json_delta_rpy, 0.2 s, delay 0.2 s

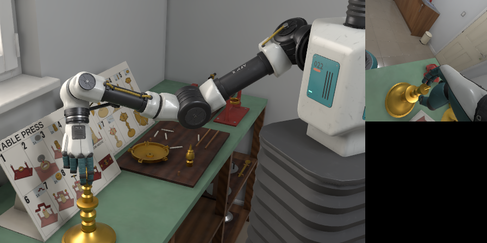R 573 -268 212, 0 0 -100, 23 97 0, 31, tips 15 24 124, 24 70 126, 7 70 125, -10 40 66, -22 39 60. Base. Camera 817 721 834, -42 -81 -41, -89 44 5

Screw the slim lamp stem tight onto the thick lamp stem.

{"arm": {"position": {"x": -0.5, "y": -0.2, "z": 0.3}}}
